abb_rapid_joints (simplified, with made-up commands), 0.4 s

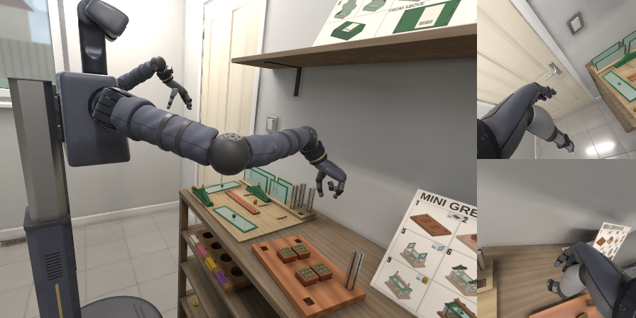R joints 66 62 -61 74 47 -68 63, 643 -530 179, 10 6 -99, 69 -73 3, 17, tips 15 25 124, 15 69 125, 6 43 74, -10 40 66, -22 39 59. L joints 103 66 -69 125 82 -94 56, 456 259 388, 0 0 -100, -100 0 0, 96, tips 15 12 123, 21 -106 124, 4 -106 125, -13 -107 122, -28 -104 102. Torso joints 772. Base. Camera -79 -930 484, 60 75 -26, 79 -61 8
T_ROB_R: MoveAbsJ [65.8,61.5,-60.8,74.3,46.9,-68.4,63.0], v10, fine, tool0;
T_ROB_R: g_MoveTo 16.8;
T_ROB_R: Set_thumb [15.1,24.6,124.1];
T_ROB_R: Set_index [15.1,69.5,125.2];
T_ROB_R: Set_middle [6.2,43.2,74.0];
T_ROB_R: Set_ring [-9.7,40.1,65.8];
T_ROB_R: Set_little [-21.5,39.4,59.3];
T_ROB_L: MoveAbsJ [103.2,66.5,-69.1,124.6,81.8,-94.4,56.2], v10, fine, tool0;
T_ROB_L: g_MoveTo 96.0;
T_ROB_L: Set_thumb [15.1,12.0,123.1];
T_ROB_L: Set_index [21.1,-105.7,124.2];
T_ROB_L: Set_middle [4.0,-106.2,125.3];
T_ROB_L: Set_ring [-12.5,-106.9,121.5];
T_ROB_L: Set_little [-28.1,-104.4,102.2];
Set_torso [771.9];
Set_base [0.0,0.0,0.0];

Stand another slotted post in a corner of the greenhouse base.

T_ROB_R: MoveAbsJ [68.7,53.4,-61.2,67.3,50.6,-63.9,45.3], v200, fine, tool0;
T_ROB_R: g_MoveTo 16.6;
T_ROB_R: Set_thumb [15.2,24.6,124.1];
T_ROB_R: Set_index [14.9,69.0,124.9];
T_ROB_R: Set_middle [6.2,43.4,74.3];
T_ROB_R: Set_ring [-9.8,40.1,65.6];
T_ROB_R: Set_little [-21.0,39.7,58.5];
T_ROB_L: MoveAbsJ [103.2,66.5,-69.1,124.6,81.8,-94.4,56.1], v10, fine, tool0;
